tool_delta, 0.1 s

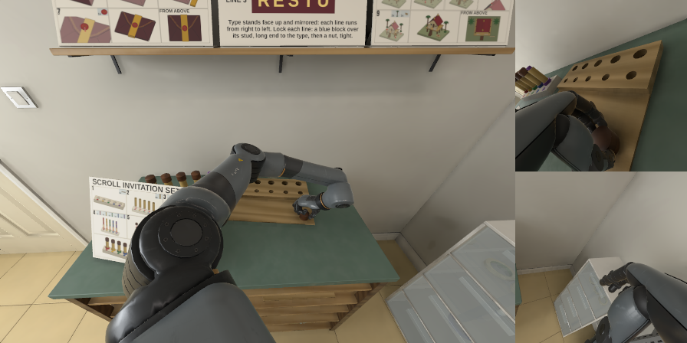R 515 204 55, 0 100 0, 79 0 61, 96, tips 17 -13 122, 29 106 123, 6 107 125, -18 107 121. L 209 604 490, 0 100 0, 75 1 -67, 31, tips 17 -24 123, 26 -72 124, 6 -72 124, -13 -40 64. Base. Head 52 37. Camera 634, 0 60 80, 100 0 0

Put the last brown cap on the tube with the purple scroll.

L500500500500500500485t503470490i499519496m500516495r500500498 B500500500
